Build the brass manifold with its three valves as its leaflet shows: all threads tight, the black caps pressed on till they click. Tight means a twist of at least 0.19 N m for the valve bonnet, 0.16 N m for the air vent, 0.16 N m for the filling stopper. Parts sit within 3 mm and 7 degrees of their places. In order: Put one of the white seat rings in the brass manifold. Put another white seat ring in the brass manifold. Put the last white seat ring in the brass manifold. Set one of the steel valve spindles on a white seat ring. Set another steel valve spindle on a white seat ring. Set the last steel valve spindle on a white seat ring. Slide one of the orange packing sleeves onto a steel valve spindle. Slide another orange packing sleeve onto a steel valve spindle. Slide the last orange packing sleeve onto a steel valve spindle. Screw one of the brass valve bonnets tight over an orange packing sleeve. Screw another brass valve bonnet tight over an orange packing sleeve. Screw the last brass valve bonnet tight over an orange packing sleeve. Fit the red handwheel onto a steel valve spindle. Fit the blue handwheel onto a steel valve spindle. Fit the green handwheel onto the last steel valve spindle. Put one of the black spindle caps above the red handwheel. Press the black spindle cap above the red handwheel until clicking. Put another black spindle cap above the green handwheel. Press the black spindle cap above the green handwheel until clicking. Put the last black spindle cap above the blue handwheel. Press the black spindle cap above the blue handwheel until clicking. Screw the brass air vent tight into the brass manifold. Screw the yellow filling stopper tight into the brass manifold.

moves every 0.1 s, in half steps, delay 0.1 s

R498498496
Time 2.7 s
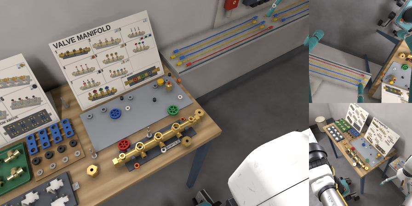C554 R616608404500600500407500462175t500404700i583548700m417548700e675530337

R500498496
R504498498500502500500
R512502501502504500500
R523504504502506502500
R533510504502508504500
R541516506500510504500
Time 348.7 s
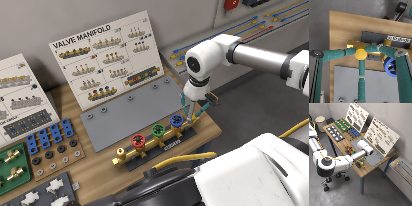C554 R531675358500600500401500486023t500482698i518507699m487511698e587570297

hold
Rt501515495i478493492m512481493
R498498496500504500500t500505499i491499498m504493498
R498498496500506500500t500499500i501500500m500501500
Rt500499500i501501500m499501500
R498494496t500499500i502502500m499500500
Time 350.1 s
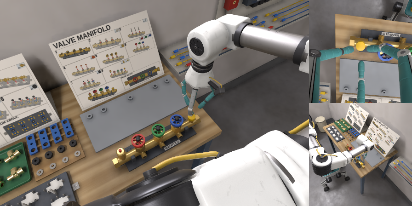C554 R531657358500600500401500489035t500476699i522511699m480513699e588560295

R498452498t500499500
hold
hold
hold
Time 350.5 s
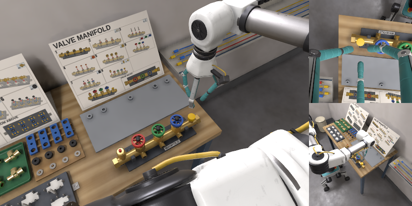C554 R531647358500600500401500489037t500475699i522512699m478513699e589555293

hold
hold
hold
hold
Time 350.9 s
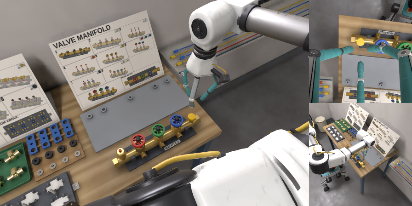C554 R531647358500600500401500489037t500475699i522512699m478513699e589555293

hold
hold
hold
hold
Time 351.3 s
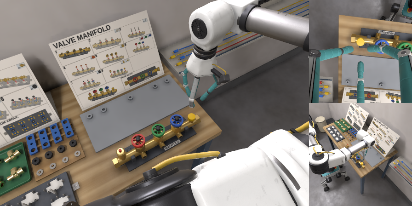C554 R531647358500600500401500489037t500475699i522512699m478513699e589555293

done
